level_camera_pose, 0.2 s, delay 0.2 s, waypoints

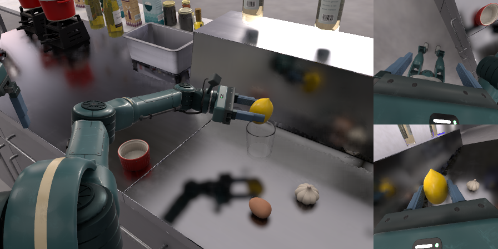R 158 538 752, 97 17 -17, -18 1 -98, 54. L -409 386 544, 0 100 0, 100 0 9, 110. Camera 689, -4 60 80, 100 7 0
R539635438597517483482501402054 L398596386500600500600500509110

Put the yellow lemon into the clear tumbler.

R540645437597517483482501402050
